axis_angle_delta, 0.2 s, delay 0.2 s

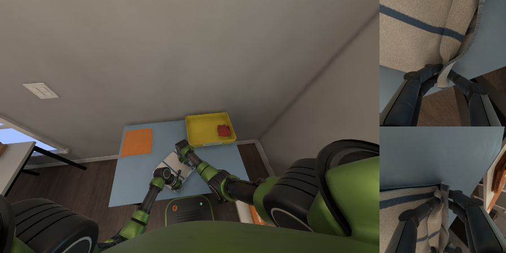R 378 -63 815, -47 -44 -76, -41 -66 63, 4, tips 0 -11 145, 12 10 148, -12 9 148. L 258 59 816, 0 0 -100, -53 -85 0, 3, tips 0 14 146, 12 -6 147, -12 -6 148. Base. Head -8 56. Camera 102 -9 1779, 55 -8 -83, -14 -99 0

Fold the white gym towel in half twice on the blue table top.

right position: -0.1 -0.1 -0.1; rotation: 0.27 -0.94 0.19 0.1; gripper: 0.0; thumb: 0.0 1.4 -0.6; index: 0.0 -1.4 -0.6; middle: 0.0 -1.3 -0.6
left position: -0.2 -0.1 -0.2; rotation: -0.99 0.11 0.13 0.3; gripper: 0.0; thumb: 0.0 -1.5 -0.6; index: 0.0 1.2 -0.5; middle: 0.0 1.3 -0.6
base: 0.0 0.0 0.0
